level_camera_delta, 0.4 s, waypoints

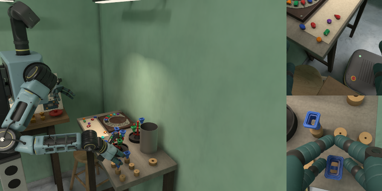R -98 657 871, 53 72 45, 65 0 -76, 0, tips 19 -6 131, 19 7 131, -19 20 131, -19 -19 131. L -549 584 1445, 68 59 -44, -51 -5 -86, 112, tips 19 66 131, 19 -66 131, -19 -66 131, -19 66 131. Base. Camera 741, 1 36 93, 100 -2 0

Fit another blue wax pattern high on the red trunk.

R508418521500501500500t500501500i500497499m500498499r500503499 L500500500 B500500500
